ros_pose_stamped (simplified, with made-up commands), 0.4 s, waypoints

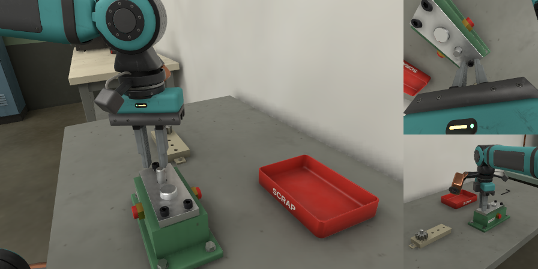R 419 -239 94, 0 0 -100, -77 63 1, 19. Camera 279 -635 323, 47 78 -42, 84 -54 -7
pose: {position: {x: 0.4187, y: -0.2390, z: 0.0937}, orientation: {x: 0.428, y: -0.904, z: -0.002, w: 0.001}}
gripper: {position: 0.0187}

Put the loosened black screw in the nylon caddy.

pose: {position: {x: 0.4188, y: -0.2392, z: 0.0943}, orientation: {x: -0.085, y: -0.996, z: 0.001, w: 0.002}}
